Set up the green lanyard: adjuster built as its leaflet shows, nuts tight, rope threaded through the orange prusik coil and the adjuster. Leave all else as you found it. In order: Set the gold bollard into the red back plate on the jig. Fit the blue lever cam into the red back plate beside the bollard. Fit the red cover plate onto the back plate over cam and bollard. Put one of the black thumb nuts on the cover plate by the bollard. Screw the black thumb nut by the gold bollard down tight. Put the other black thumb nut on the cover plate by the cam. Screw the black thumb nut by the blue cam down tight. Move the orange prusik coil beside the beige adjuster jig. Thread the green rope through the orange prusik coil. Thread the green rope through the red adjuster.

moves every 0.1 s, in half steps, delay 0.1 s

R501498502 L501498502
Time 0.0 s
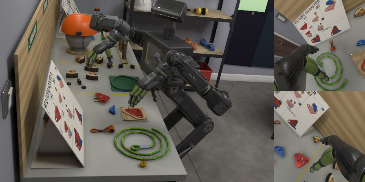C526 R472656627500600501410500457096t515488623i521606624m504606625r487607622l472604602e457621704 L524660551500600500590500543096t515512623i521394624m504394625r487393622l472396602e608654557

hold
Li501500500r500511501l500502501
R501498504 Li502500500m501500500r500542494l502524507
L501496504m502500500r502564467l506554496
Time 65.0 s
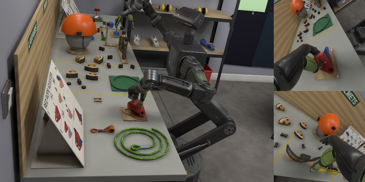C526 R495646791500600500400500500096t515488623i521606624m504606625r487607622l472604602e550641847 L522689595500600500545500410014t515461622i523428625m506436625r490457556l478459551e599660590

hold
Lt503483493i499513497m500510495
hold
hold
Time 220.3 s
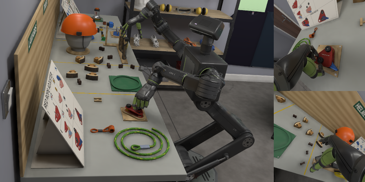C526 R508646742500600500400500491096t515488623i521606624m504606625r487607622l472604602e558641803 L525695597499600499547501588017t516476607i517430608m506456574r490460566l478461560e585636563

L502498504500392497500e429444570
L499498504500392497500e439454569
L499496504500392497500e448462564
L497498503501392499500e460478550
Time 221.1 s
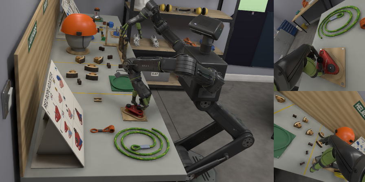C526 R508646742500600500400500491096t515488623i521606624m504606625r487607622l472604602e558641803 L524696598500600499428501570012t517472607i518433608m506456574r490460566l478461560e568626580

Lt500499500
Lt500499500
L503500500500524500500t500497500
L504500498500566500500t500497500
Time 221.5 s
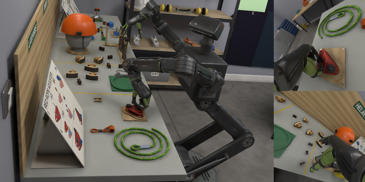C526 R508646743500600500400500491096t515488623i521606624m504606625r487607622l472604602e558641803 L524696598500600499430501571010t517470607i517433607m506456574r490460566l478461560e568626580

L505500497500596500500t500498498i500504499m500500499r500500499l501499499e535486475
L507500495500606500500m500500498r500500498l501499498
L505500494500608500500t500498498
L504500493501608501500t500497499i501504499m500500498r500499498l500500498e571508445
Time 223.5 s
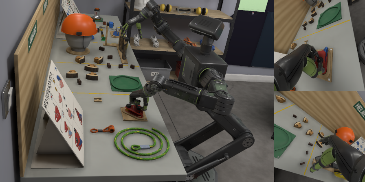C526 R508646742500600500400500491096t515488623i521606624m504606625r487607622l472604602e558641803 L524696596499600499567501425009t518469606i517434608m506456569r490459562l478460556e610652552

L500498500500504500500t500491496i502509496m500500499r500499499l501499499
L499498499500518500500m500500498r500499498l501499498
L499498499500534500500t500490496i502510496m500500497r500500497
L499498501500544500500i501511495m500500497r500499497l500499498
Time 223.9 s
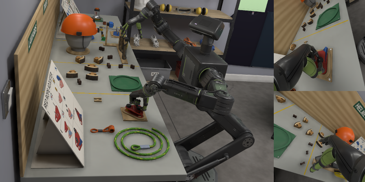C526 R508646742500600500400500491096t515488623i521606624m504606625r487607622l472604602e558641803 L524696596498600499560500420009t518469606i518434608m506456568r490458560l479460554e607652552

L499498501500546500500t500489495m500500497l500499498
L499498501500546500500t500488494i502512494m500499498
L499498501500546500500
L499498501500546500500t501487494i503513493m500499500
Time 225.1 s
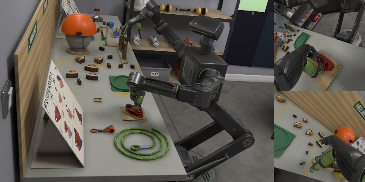C526 R508646742500600500400500491096t515488623i521606624m504606625r487607622l472604602e558641803 L523696597499600500472500404009t518469607i517434608m506456565r490458558l478459552e586650559

L500498500t502482490i504518489m500500499r499500499
hold
Lt502481490i504519489m500500498l501500499
Lt502483491i502518490r500499499
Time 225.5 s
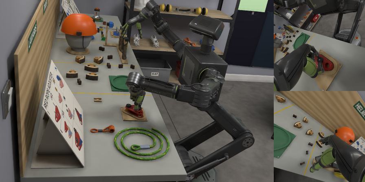C526 R508646742500600500400500491096t515488623i521606624m504606625r487607622l472604602e558641803 L523696597499600500472500404009t517469607i519434608m506456564r490458557l478458552e586650559

Lt502485493i502516492m500499499l500500499
Lt502483491i503517490r500499499
hold
hold
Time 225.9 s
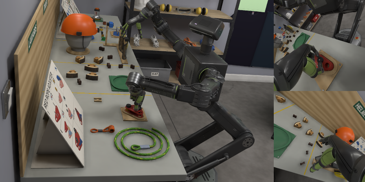C526 R508646742500600500400500491096t515488623i521606624m504606625r487607622l472604602e558641803 L523696597499600500472500404009t517469607i519434608m506455563r490457556l478458551e586650559

Lt503481489i504519489
L500498500500506500500t503480489
L500498500500524500500
L501498501500542500500e467492519
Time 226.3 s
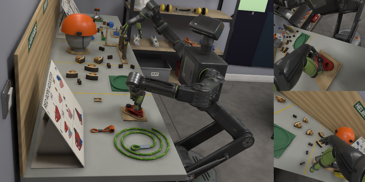C526 R508646742500600500400500491096t515488623i521606624m504606625r487607622l472604602e558641803 L523696597499600500468500405009t517468607i518434608m506455563r490457556l478459551e584650560

L500498503500550500500t503482491i503518490m500500499
L500498503500552500500t503482490
L501500501500552500500
L503498500500552500500i500519489
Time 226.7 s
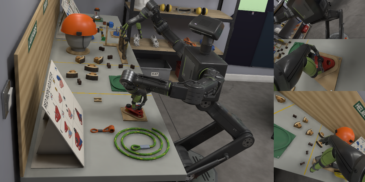C526 R508646742500600500400500491096t515488623i521606624m504606625r487607622l472604602e558641803 L523696598499600501436500423009t517468607i522434608m506455562r490457556l478459551e576649564

L503498500499550501500t504481489i500520488e469492523
L503500500499550501500i501520488
L501500501499552499500i504519489e474482525
L501500501499544499500e480478522
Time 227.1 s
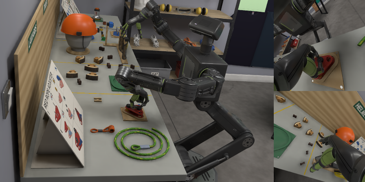C526 R508646742500600500400500491096t515488623i521606624m504606625r487607622l472604602e558641803 L524696598499600501412500452009t518468607i517434608m506455562r490457556l478459551e570647569

L501500499500524500500
L501500496500508500500
hold
L501500496
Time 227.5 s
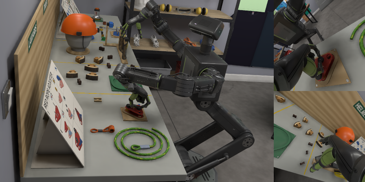C526 R508646743500600499400500491096t515488623i521606624m504606625r487607622l472604602e558641803 L523696598500600500406500467008t517468607i523434608m506455562r490457556l478458551e568645571

L501500499500500500500
Lt505481489i498520488
hold
hold
hold
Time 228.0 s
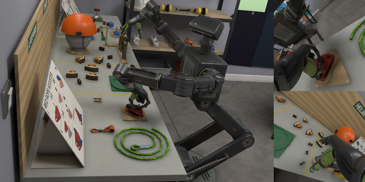C526 R508646742500600500400500491096t515488623i521606624m504606625r487607622l472604602e558641803 L524696598500600500405500467008t517468607i520434608m506455562r490457556l478459551e568645571

hold
L501498499500500500500
hold
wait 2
Lt504485492i501516491
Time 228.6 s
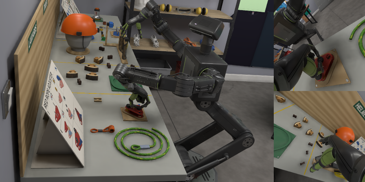C526 R508646742500600500400500491096t515488623i521606624m504606625r487607622l472604602e558641803 L524696598500600500405500468009t517468607i520434608m506455562r490457556l478459551e568645571

Lt502495498i500506498
Lt500501500i500499500
Lt500503500i501497500
L501500499t499506501i500495500
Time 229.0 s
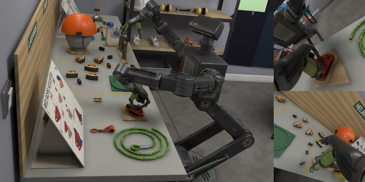C526 R508646742500600500400500491096t515488623i521606624m504606625r487607622l472604602e558641803 L523696598500600500405500467010t517469607i519433608m506455562r490457556l478459551e568645571

hold
Lt500505501i499498500m500501504r500502503l501501503
Lt500503499i498500500m500501506r500501503
Lr500502507l501502506
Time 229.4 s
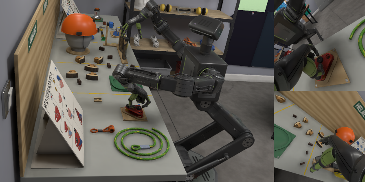C526 R508646742500600500400500491096t515488623i521606624m504606625r487607622l472604602e558641803 L523696598500600500405500467017t517475608i518429608m506456565r490458558l478459553e568645571

Lm500500506r500500504
Lm500500506r500501503l500500503
L501496499r500500502l500500502
L501494499499492501500m500501503r500500502
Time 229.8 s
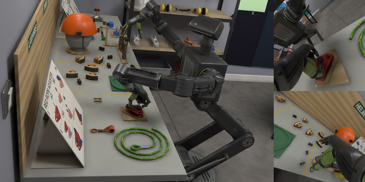C526 R508646742500600500400500491096t515488623i521606624m504606625r487607622l472604602e558641803 L523696598500600500405500467018t516476607i517430608m506456573r490459563l478460557e568645571

L501496499499456501500r500500502e519496485
L501498499500418500500r500500502l501500501
L501498496503400500500l501500501
L501496496503396500500r500501501e568504454
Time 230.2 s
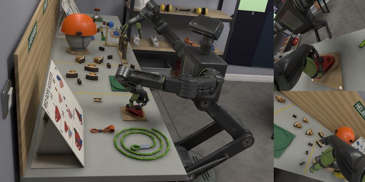C526 R508646742500600500400500491096t515488623i521606624m504606625r487607622l472604602e558641803 L523696597500600500432499426018t516476607i517430608m506457574r490459565l479461559e576646565

L503496494500396500500
L503496497500396500500
L503498497501394501500e593510460
L503498497501394501500
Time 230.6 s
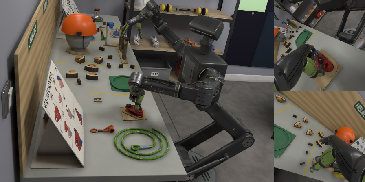C526 R508646742500600500400500491096t515488623i521606624m504606625r487607622l472604602e558641803 L523696596499600499502499400018t516476607i517430608m506457574r490460566l479461559e593647556

L505498497503394500500
L507500498501396499500
L506500500500404500500e567508488
L503498500500410500500
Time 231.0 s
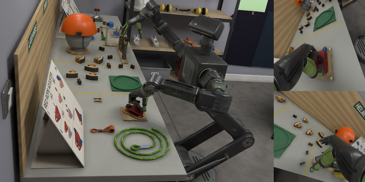C526 R508646742500600500400500491096t515488623i521606624m504606625r487607622l472604602e558641802 L524696596500600499570499428018t516476607i517430608m506457574r490460566l479461559e610650552

L501498501500412500500
L503500503500414500500
L503500500500416500500
L503500500500412500500
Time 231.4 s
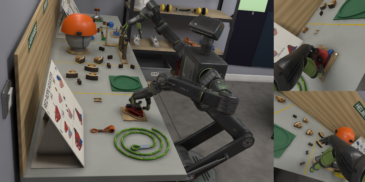C526 R508646742500600500400500491096t515488623i521606624m504606625r487607622l472604602e558641803 L525696596499600499597500476018t516476607i517430608m506457574r490460566l479461559e614650551

L503498500500408500500e459486506
L501498501499404499500
L500500503499400499500
L500498503499396499500
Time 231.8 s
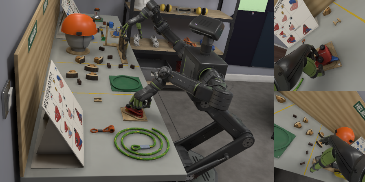C526 R508646742500600500400500491096t515488623i521606624m504606625r487607622l472604602e558641803 L525695597499600499587501550018t516476607i517430608m506457574r490460566l479461559e602645554

L500500503499394499500e398446548
L500498503499394499500
L502498504499396499500e411450563
L500500506500396497500e423448568
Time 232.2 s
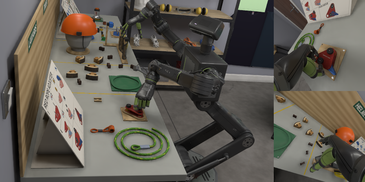C526 R508646742500600500400500491096t515488623i521606624m504606625r487607622l472604602e558641803 L525696597499600499527501596018t516476607i517430608m506457574r490460566l479461559e582635565

L499496504500396497500e436446571
L499496504500396497500e448460564
L499496504501398499500e458474553
L500500503501430499500
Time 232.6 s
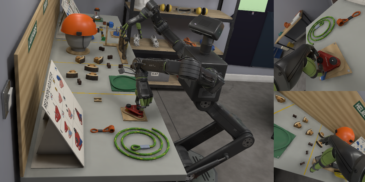C526 R508646743500600500400500491096t515488623i521606624m504606625r487607622l472604602e558641803 L524695598500600499453501588018t516476607i517430608m506457574r490460566l479461559e571626578

L501502499500472500500
L503504497
hold
hold
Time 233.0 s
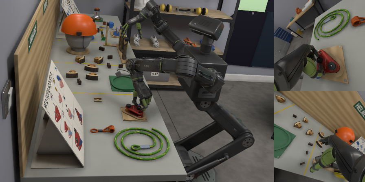C526 R508646742500600500400500491096t515488623i521606624m504606625r487607622l472604602e558641803 L524696598500600499442501581018t516476607i517430608m506457574r490460566l479461559e569626579

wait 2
L503500500t501495500i500506500
hold
Li500506500
L501498501i500500499
